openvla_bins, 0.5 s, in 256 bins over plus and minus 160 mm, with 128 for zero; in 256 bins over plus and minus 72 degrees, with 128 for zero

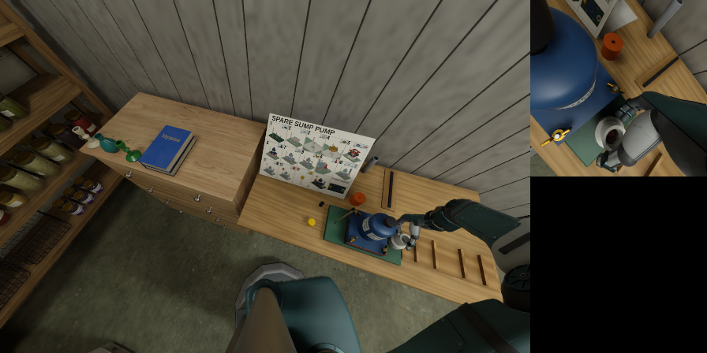R 523 235 675, -12 90 43, 15 -41 90, 71, tips 15 4 124, 24 90 126, 6 90 125. Base. Head 83 62. Camera 1635, 0 -47 -88

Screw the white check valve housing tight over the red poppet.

128 128 128 128 127 126 118 129 147 126 127 119 127 128 118 126 128 128 128 128 128
